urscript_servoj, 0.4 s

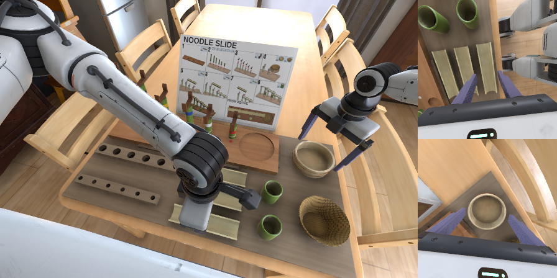R joints 95 33 -116 73 101 -69 83, 554 -241 791, 0 0 -100, -72 -70 0, 128. L joints 96 21 -114 129 80 -70 18, 274 64 797, 0 1 -100, -100 1 0, 62. Torso joints 318. Base. Head 14 52. Camera 143 18 1280, 60 15 -79, 24 -97 0
servoj([1.6504, 0.5779, -2.0254, 1.2821, 1.7628, -1.2003, 1.4506]) # right
rq_move(0) # right
servoj([1.6681, 0.3639, -1.9861, 2.2491, 1.4013, -1.2258, 0.3101]) # left
rq_move(131) # left
set_torso([0.318])
set_base([0.000, 0.000, 0.0000])
set_head([0.2457, 0.9069])

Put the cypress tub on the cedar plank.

servoj([1.6493, 0.5779, -2.0253, 1.2812, 1.7630, -1.1997, 1.4497]) # right
servoj([1.6386, 0.3600, -2.0095, 2.2364, 1.3591, -1.2090, 0.3165]) # left
set_base([0.000, 0.000, 0.0002])
set_head([0.2474, 0.9047])
